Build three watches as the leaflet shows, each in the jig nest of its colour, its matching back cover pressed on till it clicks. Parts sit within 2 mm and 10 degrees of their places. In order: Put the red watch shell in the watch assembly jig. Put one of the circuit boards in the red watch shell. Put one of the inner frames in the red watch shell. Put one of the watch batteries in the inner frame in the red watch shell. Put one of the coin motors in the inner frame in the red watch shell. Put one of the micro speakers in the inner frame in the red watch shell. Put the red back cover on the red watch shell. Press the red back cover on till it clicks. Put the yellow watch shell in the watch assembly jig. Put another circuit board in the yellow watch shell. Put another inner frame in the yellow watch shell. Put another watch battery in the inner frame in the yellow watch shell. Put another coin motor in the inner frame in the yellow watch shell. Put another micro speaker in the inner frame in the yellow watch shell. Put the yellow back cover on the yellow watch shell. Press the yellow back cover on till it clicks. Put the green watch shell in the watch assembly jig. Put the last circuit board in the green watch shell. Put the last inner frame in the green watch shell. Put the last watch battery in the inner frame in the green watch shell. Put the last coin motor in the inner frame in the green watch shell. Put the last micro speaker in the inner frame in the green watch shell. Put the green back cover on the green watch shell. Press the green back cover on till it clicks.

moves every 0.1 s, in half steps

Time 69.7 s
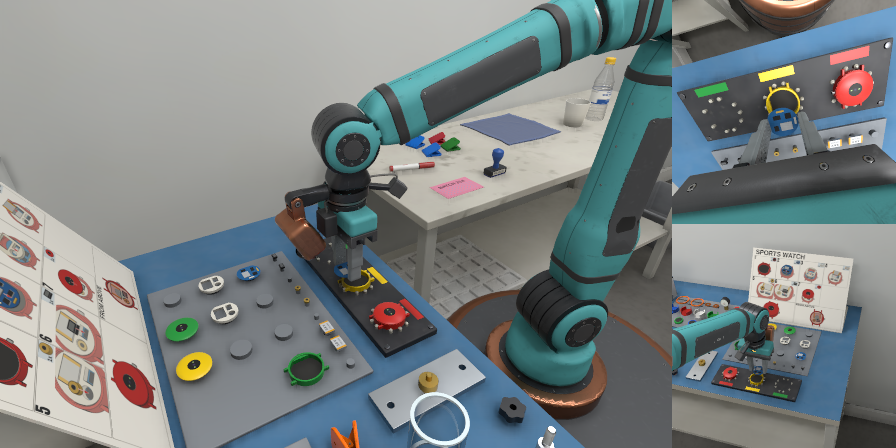C532 R503614396500600500548500412039

R535528507
R516524504
R508516502
R504510502
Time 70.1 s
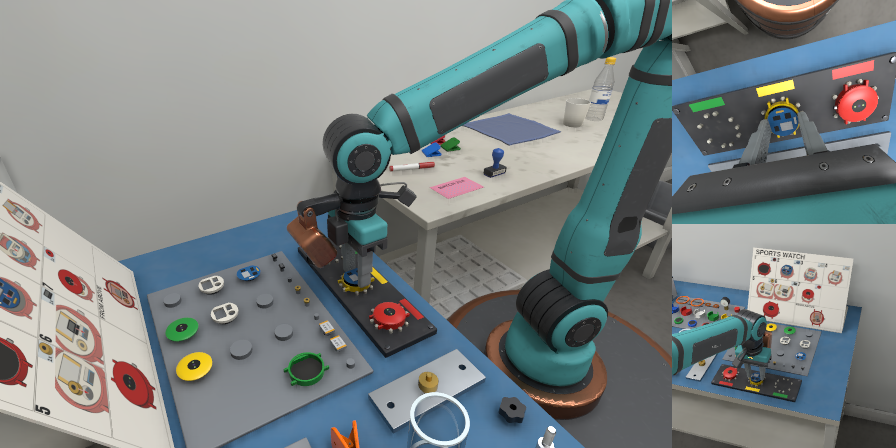C532 R506618396500600500548500412039

hold
hold
hold
hold
R500498500500500500513
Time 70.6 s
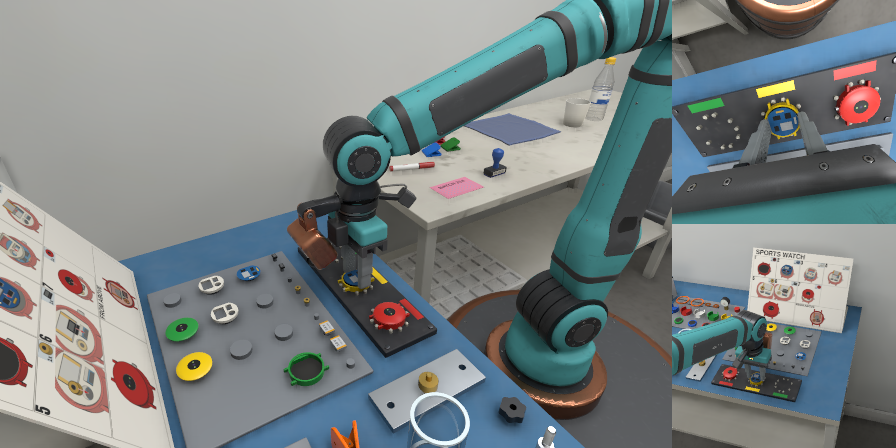C532 R506618397500600500548500412039

hold
hold
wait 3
R500486500
R495474497
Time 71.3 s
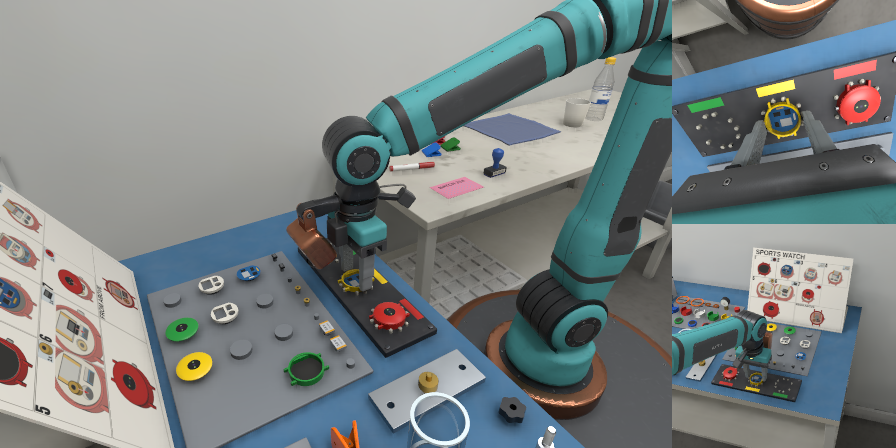C532 R506618397500600500548500412052

R472462489
R441460479
R405470469
R376482460
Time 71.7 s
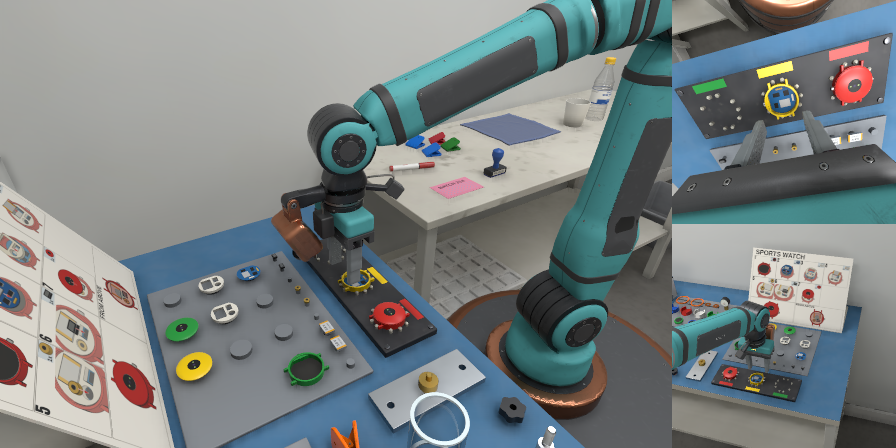C532 R499613394500600500548500412052

R361492454
R356496451
R356498451
R356500451
